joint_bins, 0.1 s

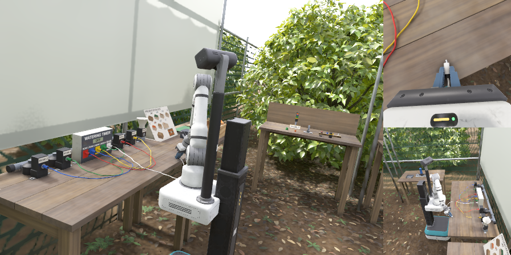R joints 59 13 146 102 21 -140, 325 -287 16, 51 -16 -85, -30 -96 0, 13. Torso joints 437. Base. Camera -535 1355 620, 42 -88 -21, -89 -45 11

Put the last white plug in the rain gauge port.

126 121 123 98 127 162 1 128 128 128 128
